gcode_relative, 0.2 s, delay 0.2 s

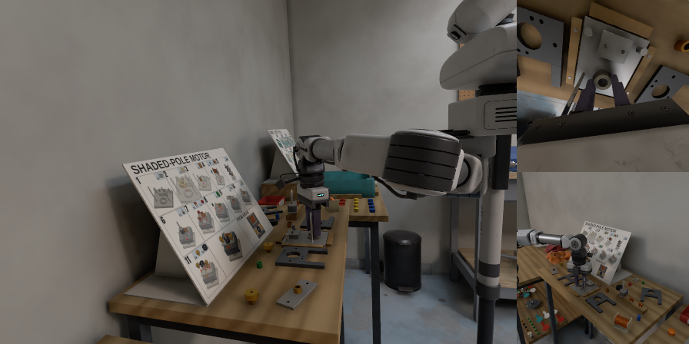R 588 26 31, 1 0 -100, 51 -86 0, 29. Base. Camera 470 806 304, 32 -94 -13, -95 -31 -7

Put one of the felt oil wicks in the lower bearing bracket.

G91 G1 X0.0 Y-0.1 Z-1.1 A0.0 B0.0 C0.0 S25.4
